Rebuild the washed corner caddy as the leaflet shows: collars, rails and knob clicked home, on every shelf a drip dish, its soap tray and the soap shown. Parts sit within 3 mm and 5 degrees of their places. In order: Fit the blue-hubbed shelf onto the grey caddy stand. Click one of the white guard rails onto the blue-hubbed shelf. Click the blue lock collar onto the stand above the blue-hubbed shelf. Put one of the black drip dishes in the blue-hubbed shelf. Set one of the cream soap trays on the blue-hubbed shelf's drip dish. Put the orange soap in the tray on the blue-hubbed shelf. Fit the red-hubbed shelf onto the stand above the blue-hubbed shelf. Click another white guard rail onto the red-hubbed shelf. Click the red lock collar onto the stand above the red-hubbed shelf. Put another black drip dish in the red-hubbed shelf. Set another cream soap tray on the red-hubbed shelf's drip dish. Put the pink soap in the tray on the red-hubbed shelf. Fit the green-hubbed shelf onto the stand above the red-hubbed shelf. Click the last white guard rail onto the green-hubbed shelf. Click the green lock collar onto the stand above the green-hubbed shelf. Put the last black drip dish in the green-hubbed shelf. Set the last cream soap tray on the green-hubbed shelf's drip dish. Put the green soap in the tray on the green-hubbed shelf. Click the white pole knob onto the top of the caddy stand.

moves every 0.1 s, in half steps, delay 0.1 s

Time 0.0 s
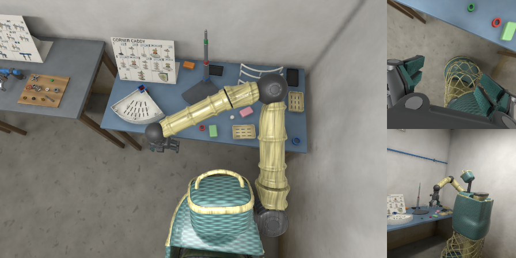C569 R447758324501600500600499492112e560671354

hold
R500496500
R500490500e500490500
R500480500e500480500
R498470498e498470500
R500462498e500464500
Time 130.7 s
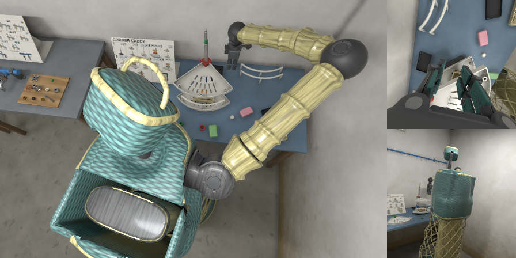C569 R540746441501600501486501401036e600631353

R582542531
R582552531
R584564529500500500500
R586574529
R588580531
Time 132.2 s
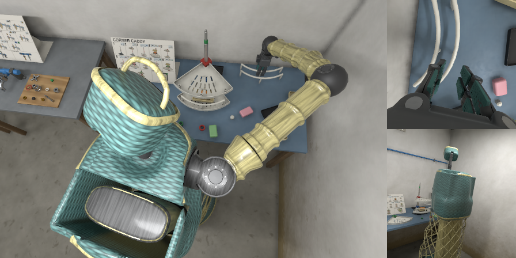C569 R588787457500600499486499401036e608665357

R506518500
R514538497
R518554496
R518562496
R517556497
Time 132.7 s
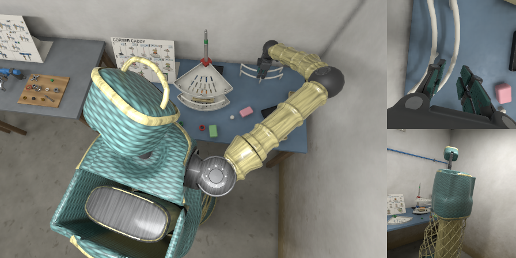C569 R591796457500600499486499401036e608670358

R511544497
R508528497500500500500
R506518497
R503508500
R500504500
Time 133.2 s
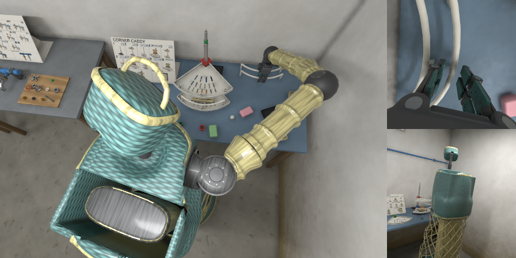C569 R594806456500600499486499401036e608677360

hold
R500500500500500500464
hold
hold
hold
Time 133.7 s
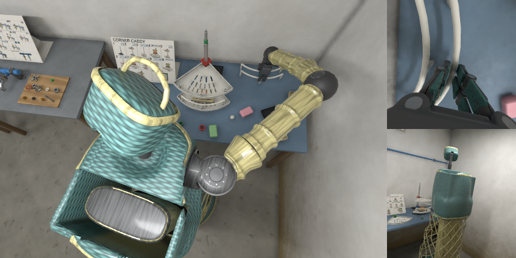C569 R594806456500600499486499401012e608678360

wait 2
R499490499
R499474499
R500458500
R499448501
R497452500e503466491
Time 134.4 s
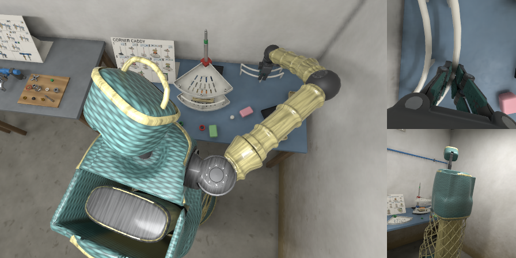C569 R594802456500600499486499401012e609675358

R497466500
R499480501
hold
hold
hold
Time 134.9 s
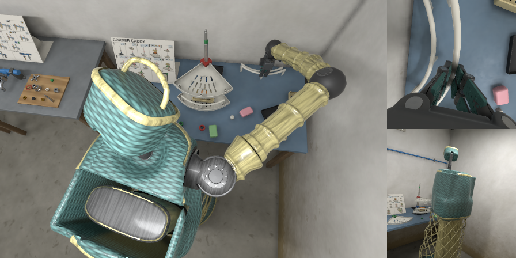C569 R594794456500600499486499401012e609669357

hold
R497476500
R497452500
R494424497
R490408493
R484400493
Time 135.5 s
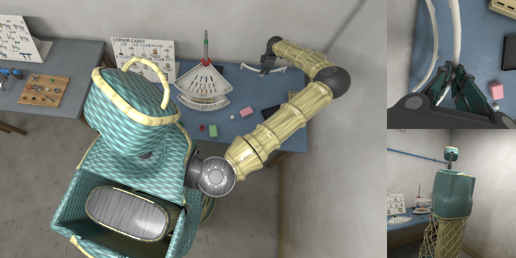C569 R594785456500600499486499401012e610664354

R480404492
R476412487
R470420485
R463424480
R457428478
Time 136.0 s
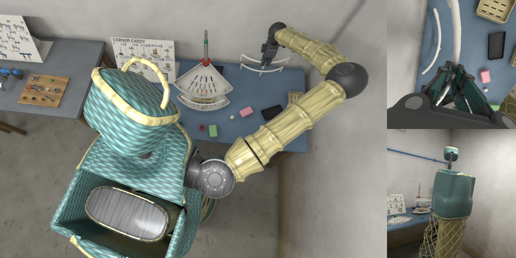C569 R588760453500600499486500401012e612650347

R450434476
R443440472
R436446468
R429450464
R419458460
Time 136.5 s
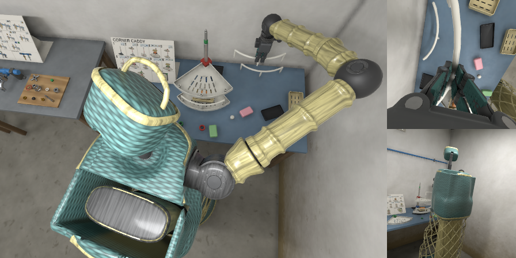C569 R574742446501600499486499401012e612638341

R413468457500500500500e487462493
R408476454501500501500e484462496
R401482450
R394490446501500501500
R388494443
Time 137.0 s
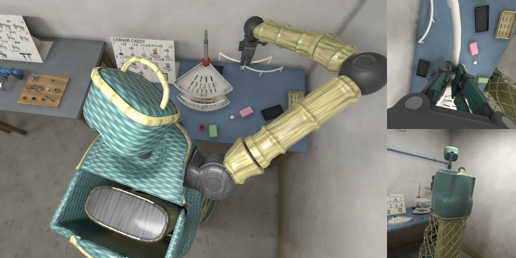C569 R550734433501600501486501401012e608628339

R384498441501502501500
R384502441
R384506441501500501500
R385506443503500500500
R391508446
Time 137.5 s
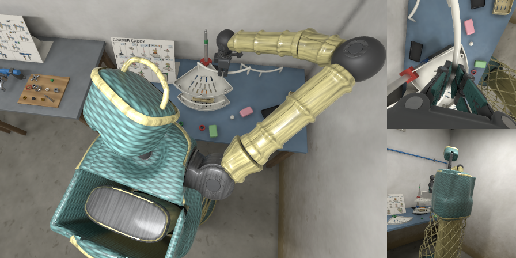C569 R520734417501600503485503401012e598619345

R396514448
R415520458
R435524469501500501500
R460530480
R482536490
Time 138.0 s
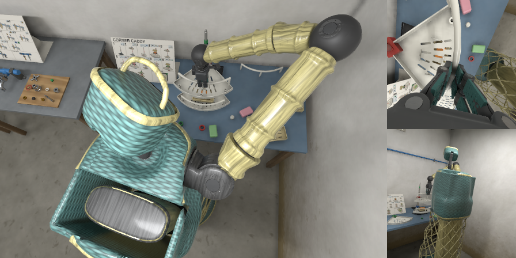C569 R495738405502600505485505401012e583613357

R493534499
R499528501
R500516503
R500506500
hold
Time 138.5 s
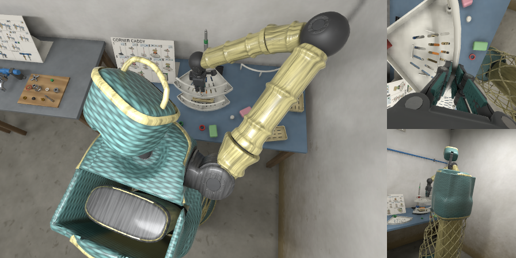C569 R493746404501600505485505401012e581616362

R500500500
hold
hold
R500500500
R501504501
R501512501
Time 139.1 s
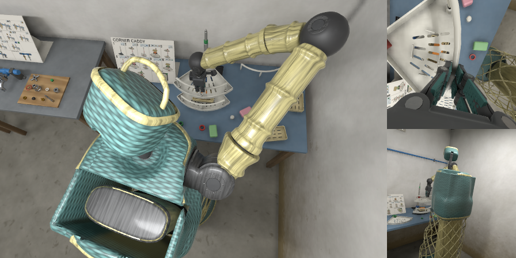C569 R493746404502600505485505401012e581616362

R500516500
R500516500
R499510501
R497504500
R497504500
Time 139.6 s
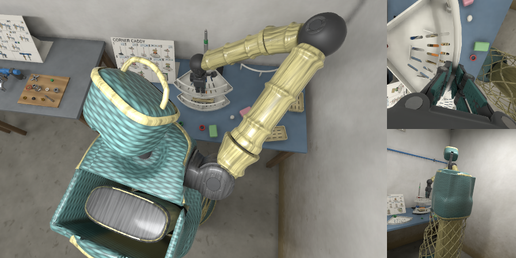C569 R493749404501600505485505401012e580618364

hold
hold
R499492501
R497484500
R496488499
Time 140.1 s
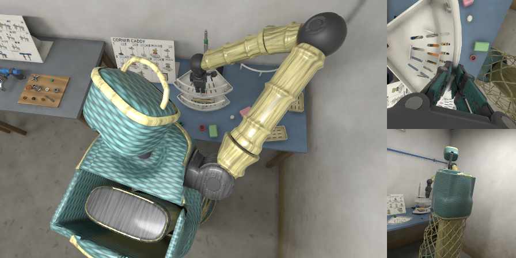C569 R493748404502600505485505401012e580618364

R496498499500502500500
R496506501
R497512503
R499510501
R500506500
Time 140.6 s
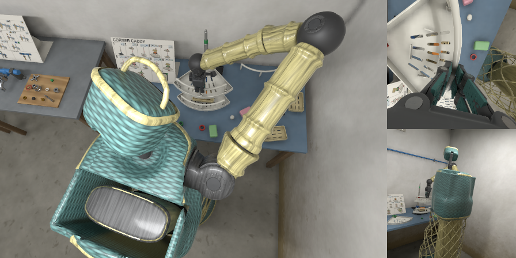C569 R492749404502600505484505401012e579618364

hold
R500504500
hold
hold
R499494499
R500484497
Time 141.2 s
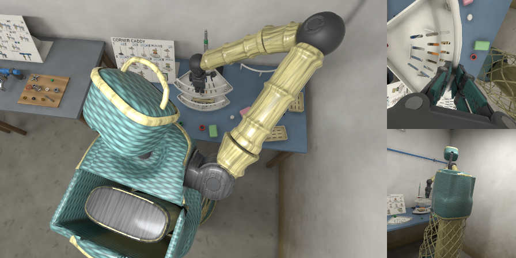C569 R492749404501600505484505401012e579618365

R504486499500496500500
R510498499
R508508500500498500500
R503512500
R499510501
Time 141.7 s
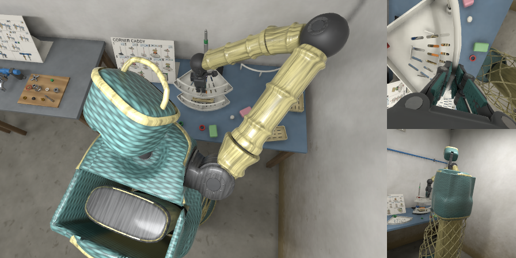C569 R494749404501600505486505401012e581617363

R497506500
hold
R500500500500498500500
hold
hold
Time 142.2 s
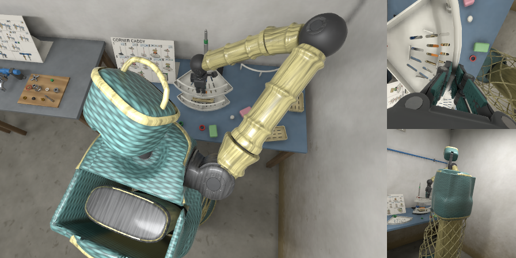C569 R494750404501600505487505401012e581618364

R500510500
R500518500
R500520500
R500518500
R500518500
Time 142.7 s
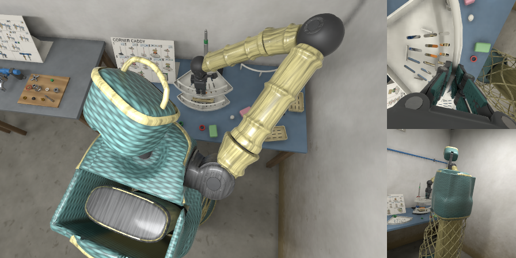C569 R494753404501600505487505401012e580620365

R500520500
hold
hold
R501514501
hold
R501512501
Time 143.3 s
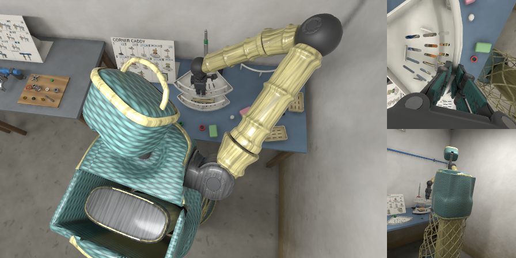C569 R494754404501600505487505401012e580621366

R501502501
R500492500
R500490500
R500492500500500500524
hold
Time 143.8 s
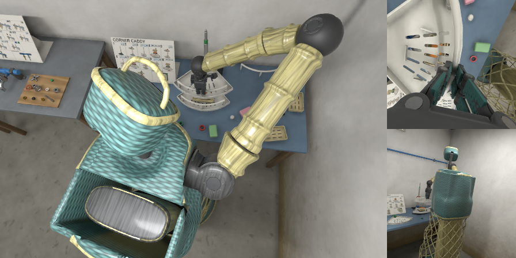C569 R494753404501600504487504401012e580620366

hold
hold
R500496500
R499478499
R499458496
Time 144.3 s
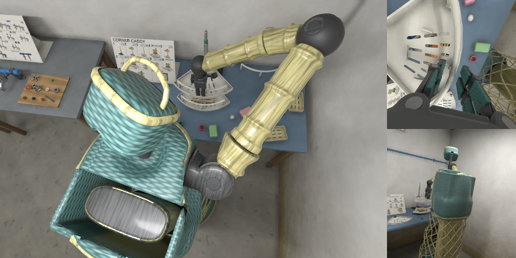C569 R494752404501600504487504401036e581620365

R500438494501500499500
R501426493500502497522
R507434487497502492500
R514450480496504484500
R524472470496506482500
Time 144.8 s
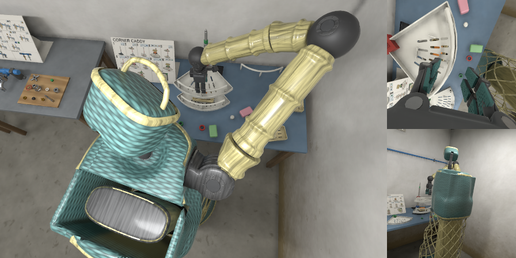C569 R495735402506600504486505401058e582610356

R531490460494506477500
R541512450493506473500
R546528445490508470500
R549544442490510465500
R550556437490512462500
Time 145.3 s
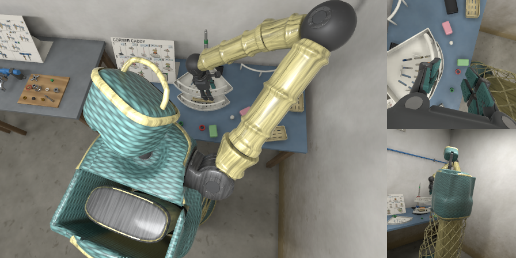C569 R506737389529596497480503402058e574602355

R543560442488512463500
R536560449488510466500
R525558457488508469500
R512558465490508473500e430550574
R500558472490506476500
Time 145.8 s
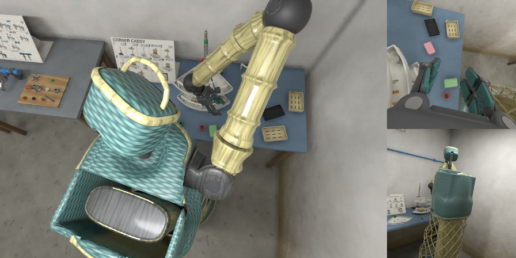C569 R516753375556581484471501404058e554605372

R491558477490506479500
R480558486493506484500
R467558493496504487500
R455560500
R441564506
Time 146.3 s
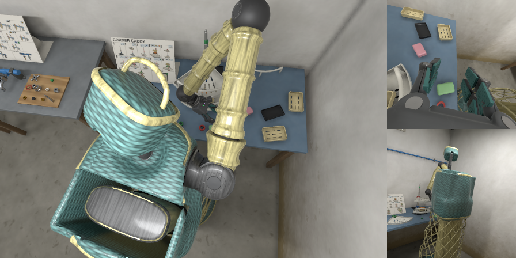C569 R511769371567570476467500406058e535623390

R427570515
R415576520
R415578520e439590539
R425576519e478606534
R448568513e495596525
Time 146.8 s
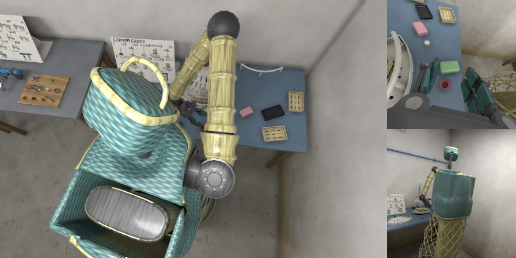C569 R489789375568570476467500406058e517645402

R470560507e509584517
R487542502e517564508
R499528499e524542504
R504512499e518520501
hold
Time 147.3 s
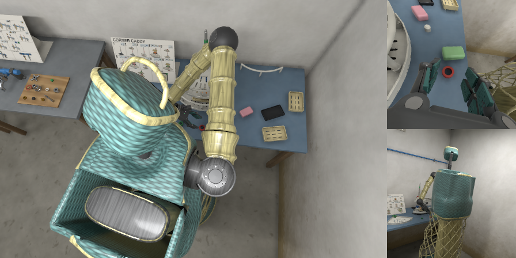C569 R484801377567570476467499406058e519666407

R500500500
hold
R501502501
R513510499
R524522496
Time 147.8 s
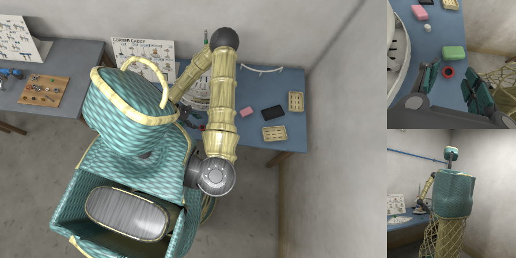C569 R484802377567570476467500406058e520667407

R531534491
R532542490
R528538491
R523530491
R516522493
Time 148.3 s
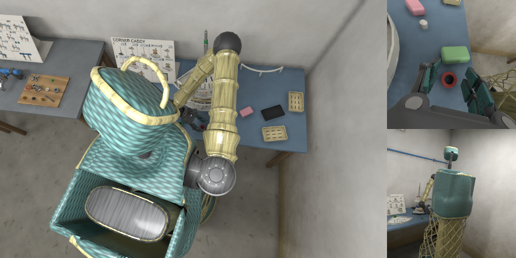C569 R492811375567570476467500406058e523673407

R510514496
R504506499
R501502499
hold
R500500500500500500460
R500500500500500500460
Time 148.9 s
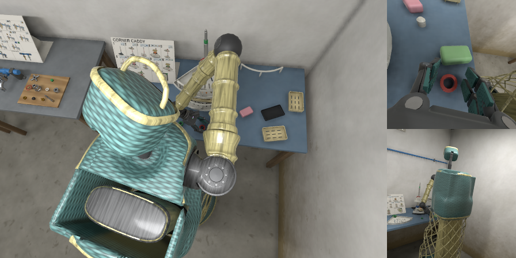C569 R494814374567570476467500406058e524675407

R500500500500500500460
R500500500500500500463
hold
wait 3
R499478499
R499454499
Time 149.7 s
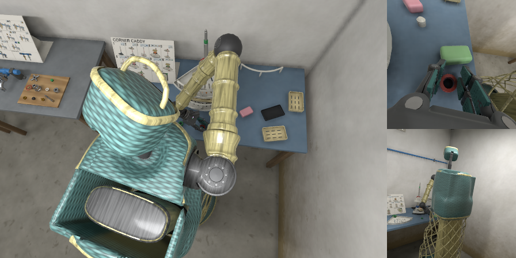C569 R494814374567570476467500406036e524675407

R500426503
R501402501
R501386504
R500378506
R500376511
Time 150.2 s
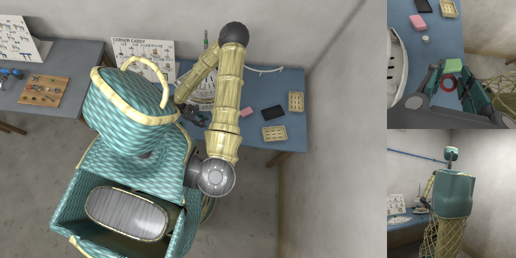C569 R495792374567571477467500406036e529656404

R502376516
R504376518
R504376521e538410450
R503380525
R503386531499500499500
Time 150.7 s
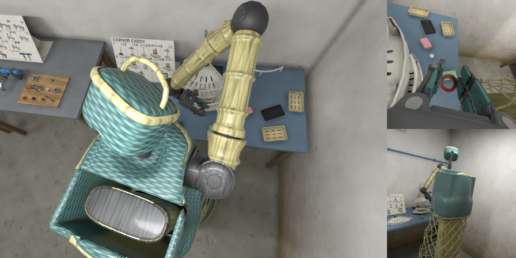C569 R495758379567571477467500406036e538628392

R503390537499496499500
R505394541499490499500
R506402545499476499500
R506408551500462497500
R506412559501454499500
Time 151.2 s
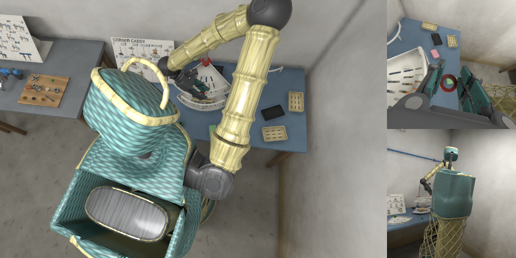C569 R496729389568571482476499403036e545608378

R505416566501450499500e524458456
R508424569501450499500
R508434572501452499500
R508442575500454500500
R505448581500454500500
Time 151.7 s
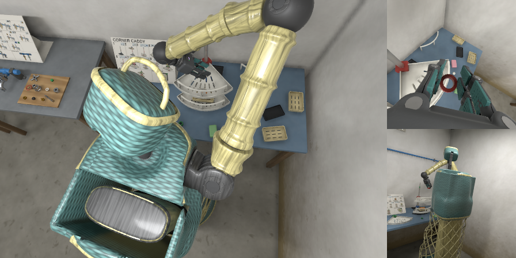C569 R498707406569571514520499402036e551597366

R508450595503448500500
R511448609503442500500
R511448614501440501500
R509450616501438501500
R509456613503442500500e566528478
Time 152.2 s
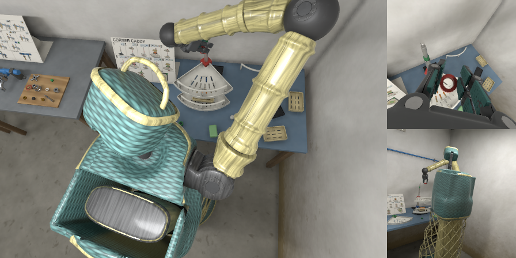C569 R500693433554571544564499423036e564596358

R511462606503448500500e561534487
R509474590501462501500
R506488573501476501500
R503506551503488500500
R502522530501494501500
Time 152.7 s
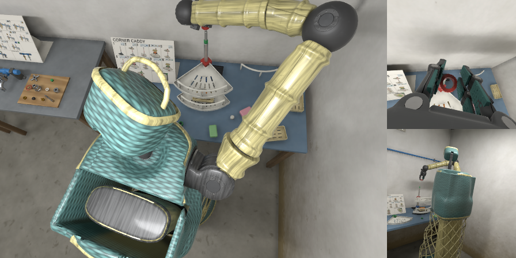C569 R502685459532572562589499454036e575603356

R500528514
R501524504
R500516500
R499508499
hold
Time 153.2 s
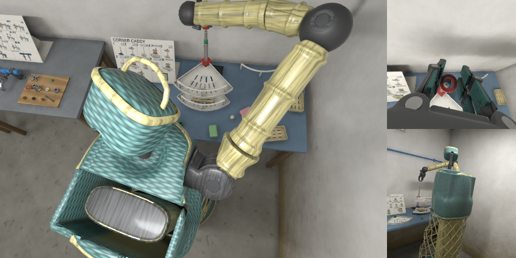C569 R503690463530571563590500457036e575606358

hold
hold
R499518501
R499538501
R499554501500500497500e497524523
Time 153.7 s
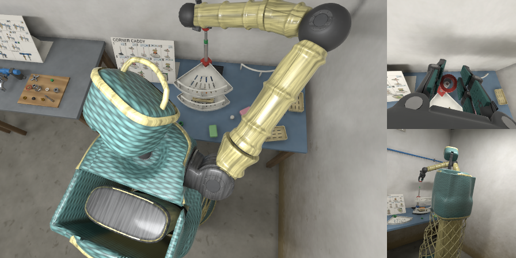C569 R502693463530572563590500457036e575607359

R500560500e497528525
R500558500e499526524
R499550499e499524521
R499542499
R499532499
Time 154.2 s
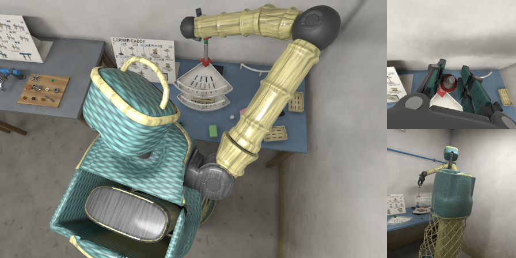C569 R502708463531571563590499457036e575614365

R499522499
R499514499
R500506500
hold
hold
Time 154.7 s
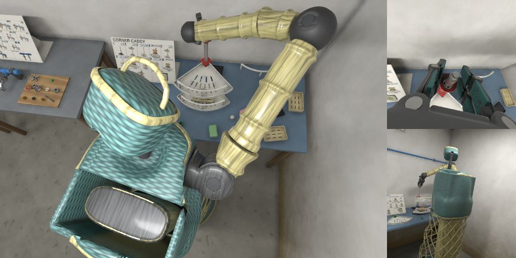C569 R502713463531571563590499457036e574616368

hold
R500516500
R500536500
R499552501
R497558500e499534524
R499562499e499540524
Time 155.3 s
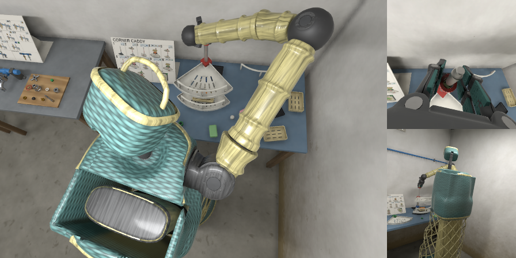C569 R503720463531571563590499457036e574619370

R500562497e497538523
R500562500e496536524
R500562500e496536524
R499562499e493538524
R499562499e494540523
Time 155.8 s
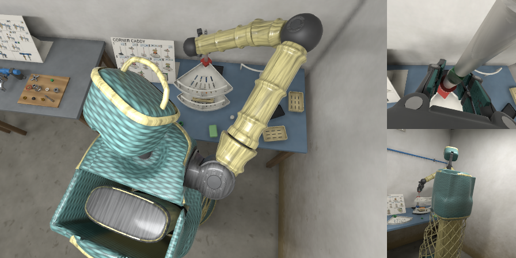C569 R502737463531571563590499457036e573630377

R500556500e493538521
R499550499e497534517
R499538499
R500526500
R500516500
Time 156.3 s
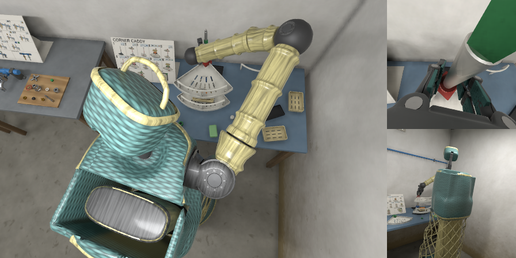C569 R502751463531571563590499457036e572639382

R499514499
R499516499
R499520499
hold
R500520500
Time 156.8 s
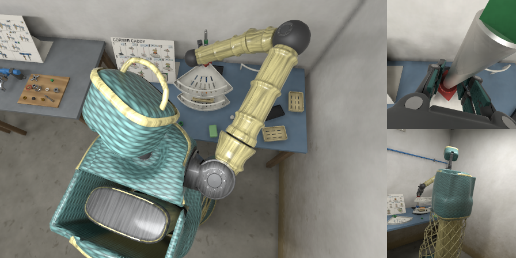C569 R502753463531570564590499457036e571641383

hold
hold
R500512500
R500506500
R500504500
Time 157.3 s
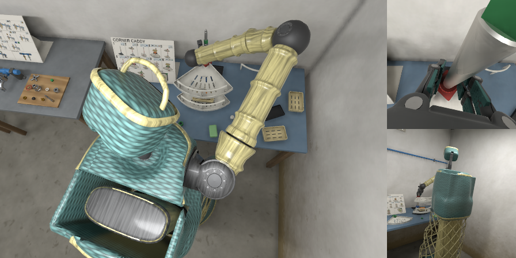C569 R502753463531570564590499457036e571640383

R500502500499500501520
hold
hold
hold
R499496496
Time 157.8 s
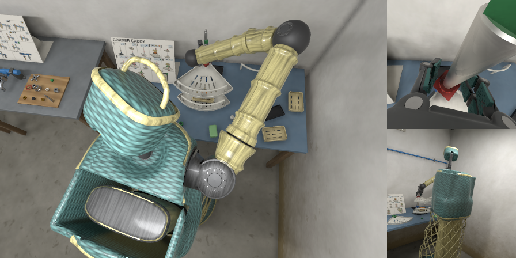C569 R502754463531571563590499457056e571640383

R493484484
R486468472
R476446453e503464483
R471430438500502500500e504452476
R477432435496508501500e498450476
